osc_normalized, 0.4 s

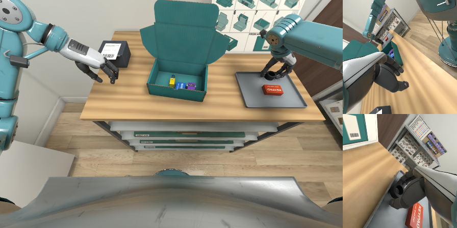R 599 -465 20, -1 0 -100, -1 -100 0, 47, tips 15 15 124, 21 77 125, 4 78 126. L 479 232 113, 9 0 -100, 1 100 0, 29, tips 15 -25 125, 21 -69 125, 4 -69 125. Base. Head 0 62. Camera 170 0 432, 47 0 -88, 0 -100 0

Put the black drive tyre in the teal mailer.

[-0.001, 0.002, 0.000, 0.000, 0.000, 0.000, 0.53, 0.000, 0.014, -0.005, 0.000, -0.021, -0.005, 0.000, -0.017, 0.000, 0.000, 0.000, 0.000, 0.000, 0.000, 0.000, 0.39, 0.000, 0.000, 0.000, 0.000, 0.000, 0.000, 0.000, 0.000, 0.000, 0.000, 0.000, 0.000, 0.000, 0.000]
